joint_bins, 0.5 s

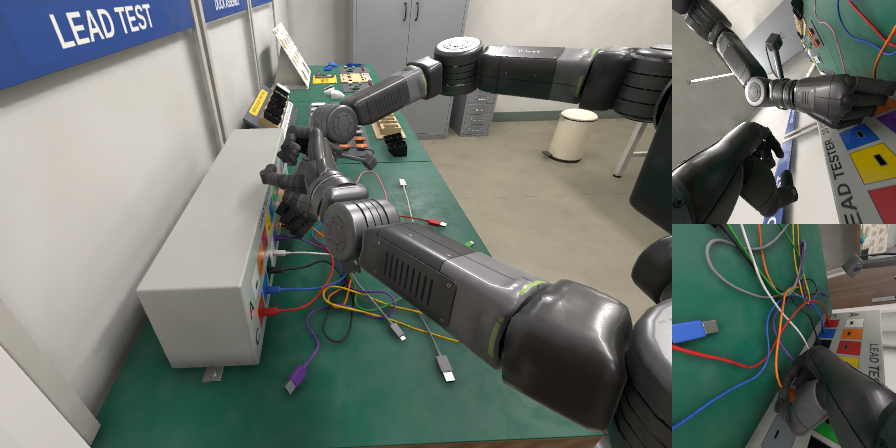R joints 96 46 -103 76 105 -41 -80, 644 -256 26, 54 -21 -81, 1 97 -24, 0, tips 19 42 105, 20 50 106, 7 45 63, -10 43 56, -22 41 51. L joints 88 8 -95 68 -107 -18 111, 655 -186 207, 89 -46 2, 45 86 -22, 10, tips 18 -29 106, 17 -65 108, 6 -43 74, -10 -41 66, -22 -39 60. Torso joints 219. Base. Camera 572 330 431, -3 -83 -56, -100 5 -2

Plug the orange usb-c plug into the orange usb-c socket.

126 129 132 128 133 127 125 1 128 128 128 128 128 128 128 128 128 128 128 128 128 128 128 128 128 128 128 128 128 128 25 128 128 128 128 128 128 128 128 128 128 128 128 128 128 128 128 128 128 128
